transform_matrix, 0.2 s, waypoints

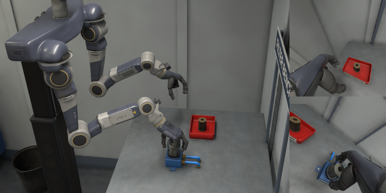R 487 -59 941, -1 -1 -100, 100 -3 -1, 66, tips 15 6 124, 24 87 126, 6 88 126, -10 40 66, -21 39 60. L 470 230 1036, 28 -23 -93, -63 -78 0, 65, tips 15 -7 125, 24 -86 126, 6 -87 126, -10 -41 65, -22 -39 60. Base. Camera 700 -1375 2014, -21 83 -52, 98 21 -5
right matrix: 0.029 1.000 -0.008 0.487 1.000 -0.030 -0.007 -0.059 -0.007 -0.008 -1.000 0.941; gripper: 0.066; thumb: 0.015 0.006 0.124; index: 0.024 0.087 0.126; middle: 0.006 0.088 0.126; ring: -0.010 0.040 0.066; little: -0.021 0.039 0.060
left matrix: 0.723 -0.631 0.280 0.470 -0.587 -0.776 -0.231 0.230 0.363 0.003 -0.932 1.036; gripper: 0.065; thumb: 0.015 -0.007 0.125; index: 0.024 -0.086 0.126; middle: 0.006 -0.087 0.126; ring: -0.010 -0.041 0.065; little: -0.022 -0.039 0.060
base: 0.000 0.000 0.000

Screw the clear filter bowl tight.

right matrix: -0.372 0.928 0.000 0.488 0.928 0.372 0.002 -0.060 0.002 0.000 -1.000 0.941; middle: 0.006 0.087 0.126; ring: -0.010 0.041 0.065; little: -0.022 0.039 0.059
left matrix: 0.724 -0.631 0.280 0.470 -0.587 -0.776 -0.231 0.230 0.363 0.003 -0.932 1.036; thumb: 0.015 -0.006 0.125; index: 0.024 -0.087 0.126; ring: -0.010 -0.041 0.066; little: -0.021 -0.039 0.060
